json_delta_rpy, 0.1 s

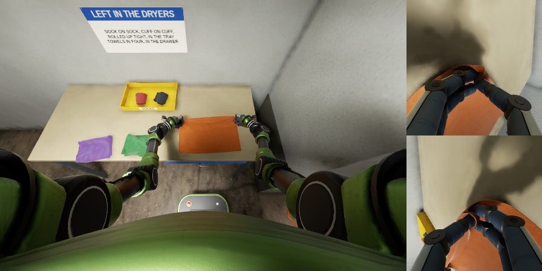R 688 -234 885, 58 38 -73, -59 -42 -69, 0, tips 0 -2 145, 12 6 147, -12 2 147. L 668 154 884, 52 -41 -75, 56 -50 67, 0, tips 0 8 144, 12 -3 146, -12 -3 146. Base. Head 0 63. Camera 113 0 1783, 44 0 -90, 0 -100 0

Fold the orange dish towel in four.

{"right": {"position": {"x": -2.0, "y": 0.0, "z": 1.6}, "rotation": {"roll": 0.0, "pitch": -0.2, "yaw": 0.0}}, "left": {"position": {"x": -1.9, "y": -0.1, "z": 1.5}}, "base": {"forward": -1.4, "left": -0.1, "turn_left": 0.0}}
